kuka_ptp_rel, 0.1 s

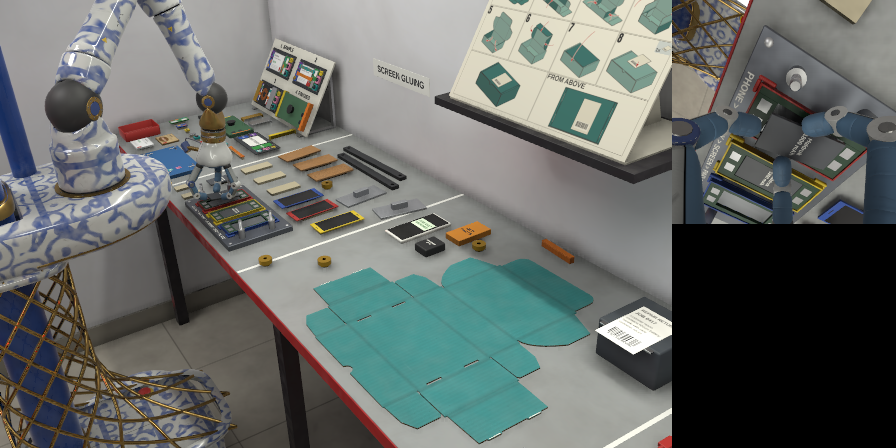R joints -40 43 -28 132 53 25 -36, 349 80 35, -12 -1 -99, 99 2 -12, 41, tips 0 -31 134, 25 12 133, -25 12 133. Torso joints 558. Base. Camera -137 -1538 808, 40 79 -47, 87 -48 -7

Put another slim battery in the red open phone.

PTP_REL {A1 0.41, A2 -0.23, A3 0.77, A4 0.55, A5 1.09, A6 -1.32, A7 -0.45}
GRIP(26.3)
